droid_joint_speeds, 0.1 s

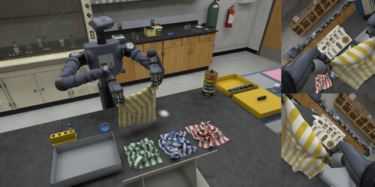R joints 81 28 -74 105 -143 83 -113, 610 -44 259, 24 2 -97, 97 10 24, 0, tips 16 39 125, 23 52 126, 9 53 127, -13 47 122, -27 49 109. L joints 58 30 -25 104 41 -89 19, 631 180 327, 27 -8 -96, -91 29 -29, 0, tips 17 -39 125, 22 -52 126, 6 -50 126, -13 -47 122, -28 -49 109. Torso joints 786. Base. Camera 1549 -281 899, -79 31 -52, 40 92 -5

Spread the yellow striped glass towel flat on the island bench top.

[0.04, 0.02, 0.05, 0.44, 0.05, 0.37, 0.22, 1.00, 0.000, 0.000, 0.000, 0.000, 0.000, 0.000, 0.000, 0.000, 0.000, 0.000, 0.000, 0.000, 0.000, 0.000, 0.000, 0.04, 0.14, 0.16, 0.35, 0.32, -0.37, 0.05, 1.00, 0.000, 0.000, 0.000, 0.000, 0.000, 0.000, 0.000, 0.000, 0.000, 0.000, 0.000, 0.000, 0.000, 0.000, 0.000, -0.024, 0.000, 0.000, 0.00]
